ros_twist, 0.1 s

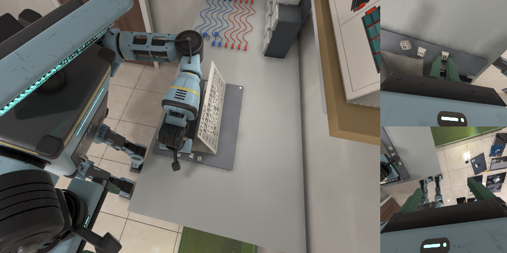R 344 -262 335, 0 0 -100, 0 -100 0, 110. L 409 30 27, 0 14 -99, -100 -6 -1, 14. Base. Camera 530 -233 770, -12 46 -88, 97 24 -1

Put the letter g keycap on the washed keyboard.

right_twist: {linear: {x: 0.000, y: 0.000, z: 0.000}, angular: {x: 0.00, y: 0.00, z: 0.00}}
right_gripper: {position: 0.110}
left_twist: {linear: {x: -0.006, y: -0.002, z: 0.055}, angular: {x: 0.00, y: 0.00, z: -0.35}}
left_gripper: {position: 0.009}
cmd_vel: {linear: {x: 0.000, y: 0.000}, angular: {z: 0.00}}
